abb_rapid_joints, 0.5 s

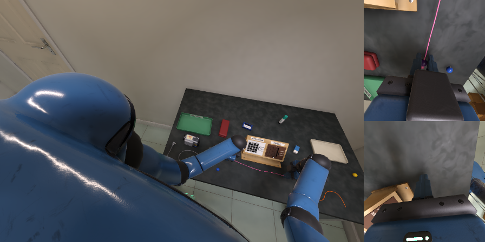R joints 6 34 52 0 -86 -117, 621 -275 37, -1 -1 -100, -94 -35 1, 0. L joints -24 14 82 -2 -93 -47, 503 40 35, 7 1 -100, -94 -33 -7, 18. Torso joints 739. Base. Camera 86 47 855, 44 37 -81, 65 -76 0
T_ROB_R: MoveAbsJ [6.1,33.6,52.0,-0.4,-86.1,-116.8], vmax, fine, tool0;
T_ROB_R: g_MoveTo 0.0;
T_ROB_L: MoveAbsJ [-23.8,14.2,82.1,-2.4,-92.9,-47.4], vmax, fine, tool0;
T_ROB_L: g_MoveTo 18.4;
Set_torso [738.8];
Set_base [0.0,0.0,0.0];

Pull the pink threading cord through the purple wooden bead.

T_ROB_R: MoveAbsJ [4.5,36.6,42.5,-0.1,-79.2,-116.6], vmax, fine, tool0;
T_ROB_L: MoveAbsJ [-21.2,15.4,76.5,0.0,-91.8,-48.0], vmax, fine, tool0;
T_ROB_L: g_MoveTo 0.2;
